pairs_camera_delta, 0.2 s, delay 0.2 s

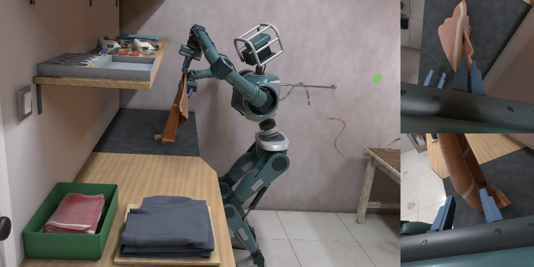R -92 -223 2232, -18 67 -72, -98 -12 14, 42. L -83 -333 1992, -35 87 36, -93 -26 -27, 3. Base. Camera 1516, 6 -95 -31

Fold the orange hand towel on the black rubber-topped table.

R: position x=+0 y=+0 z=+0 | L: position x=+21 y=-57 z=-40 rotation rx=-6.7 ry=+3.6 rz=+2.5 grip=-3 | base forward=+0 left=+0 turn_left=+0.0
